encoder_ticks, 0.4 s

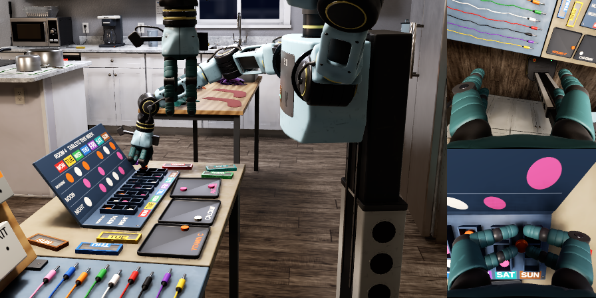R joints 82 61 -109 71 -89 53 -68, 542 -452 39, 19 -3 -98, -17 -98 0, 5, tips 19 -11 107, 19 10 107, -19 13 108, -19 -13 108. L joints 3 125 20 116 -49 93 -58, 358 311 400, 0 0 -100, 0 -100 0, 112, tips 19 66 131, 19 -66 131, -19 -66 131, -19 66 131. Torso joints 733. Base. Camera 318 1277 572, -3 -96 -26, -100 4 -1
2978,2741,803,2854,1033,2649,1272,5,19,-11,107,19,10,107,-19,13,108,-19,-13,108,2081,3467,2279,3365,1492,3105,1392,112,19,66,131,19,-66,131,-19,-66,131,-19,66,131,733,0,0,2048

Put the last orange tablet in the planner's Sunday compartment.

2941,2711,818,2759,1074,2629,1197,5,19,-12,108,19,9,106,-19,10,106,-19,-9,106,2081,3467,2278,3365,1492,3105,1393,112,19,66,131,19,-66,131,-19,-66,131,-19,66,131,733,0,0,2048
